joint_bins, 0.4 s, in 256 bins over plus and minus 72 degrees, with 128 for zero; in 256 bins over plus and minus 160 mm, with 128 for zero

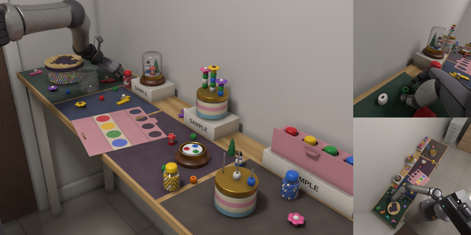R joints 91 38 42 64 64 74 2, 568 -427 22, 49 -37 -79, -60 -80 0, 14, tips 13 21 104, 13 58 106, 5 37 62, -9 34 55. Torso joints 799. Base. Camera -919 -663 609, 88 0 -47, 1 -100 1

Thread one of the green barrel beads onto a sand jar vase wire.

126 127 128 125 128 127 127 18 128 132 128 128 123 128 128 128 128 128 128 128 128 128 128 128
